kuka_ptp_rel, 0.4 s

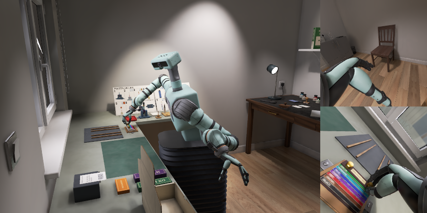R joints -38 107 18 114 82 -22 30, 423 -444 42, -1 -1 -100, 98 20 -2, 9, tips 13 29 104, 21 50 106, 5 51 105. L joints -40 7 77 138 55 -118 147, -47 628 116, 23 52 -82, 91 -42 -2, 81, tips 13 10 103, 18 -89 104, 3 -90 105. Torso joints 170. Base. Camera 316 1463 649, -9 -97 -24, -100 9 -2

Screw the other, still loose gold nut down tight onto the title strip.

R: PTP_REL {A1 28.45, A2 -8.21, A3 -21.24, A4 9.65, A5 -18.96, A6 -35.54, A7 57.49}
R: GRIP(0.0)
L: PTP_REL {A1 0.09, A2 -0.03, A3 -0.18, A4 -0.03, A5 -0.28, A6 0.04, A7 -0.04}
SET_torso({t1 0.8})
